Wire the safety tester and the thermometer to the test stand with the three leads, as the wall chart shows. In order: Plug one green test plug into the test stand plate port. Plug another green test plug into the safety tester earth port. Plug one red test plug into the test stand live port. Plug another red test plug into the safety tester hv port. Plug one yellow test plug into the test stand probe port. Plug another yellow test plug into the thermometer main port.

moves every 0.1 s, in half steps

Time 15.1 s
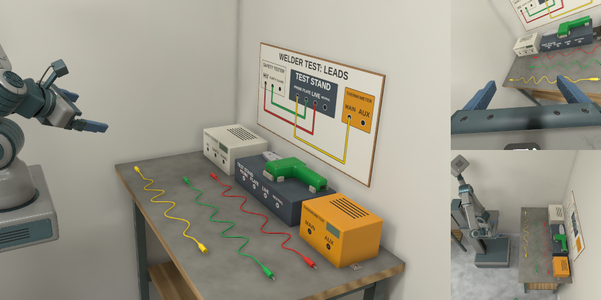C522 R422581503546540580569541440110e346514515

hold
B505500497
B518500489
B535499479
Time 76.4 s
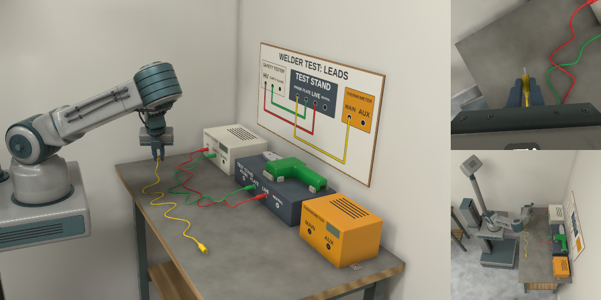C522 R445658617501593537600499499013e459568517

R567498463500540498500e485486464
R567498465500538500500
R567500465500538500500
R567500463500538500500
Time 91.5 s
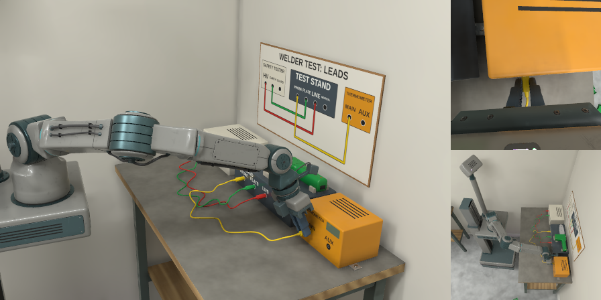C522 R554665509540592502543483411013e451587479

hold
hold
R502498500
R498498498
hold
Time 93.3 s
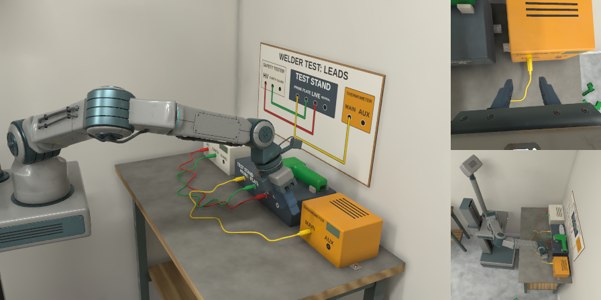C522 R541646510541591504543485411061e440573474

R412434520510500502500
R408438522510498502519
R406440524512498502500
R408442522514500502518
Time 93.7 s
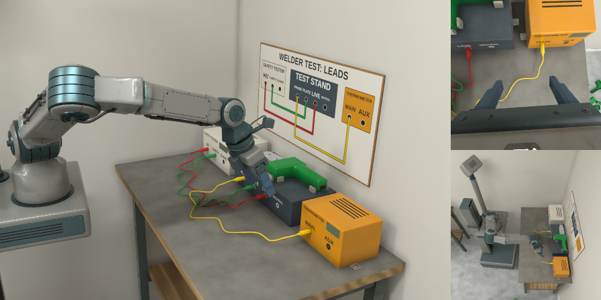C522 R522633514541591511543492410098e425561467

R408442522512500502500
R412444524512500502508e424466480
R428454519510500502500
R450468513508500502500
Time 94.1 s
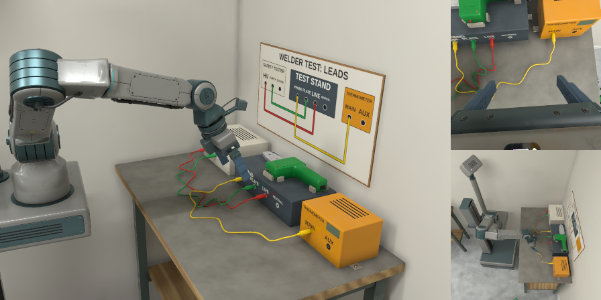C522 R506623518540590517543498410110e410553464

R474484507
hold
R500500500
hold
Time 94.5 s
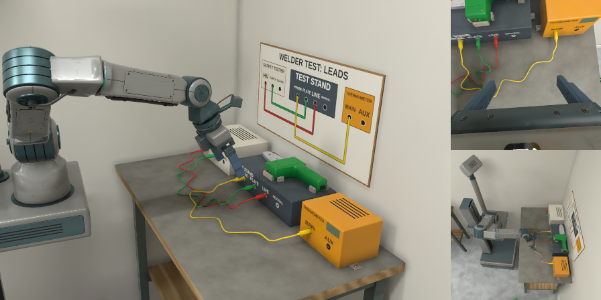C522 R504622519540590519543500410110e407552463

hold
hold
hold
hold
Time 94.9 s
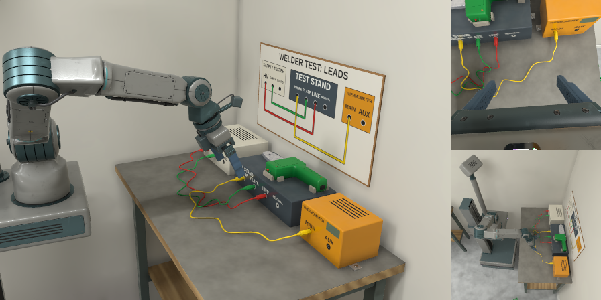C522 R504622519540590519543500410110e407552463

hold
hold
hold
hold
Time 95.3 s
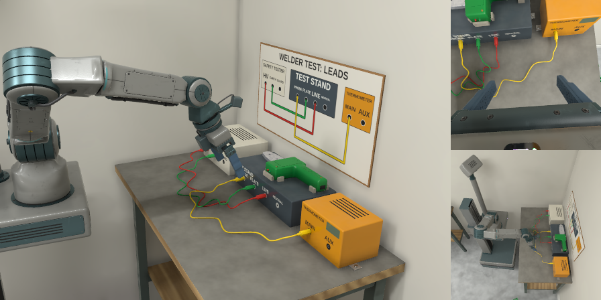C522 R504622519540590519543500410110e407552463

done
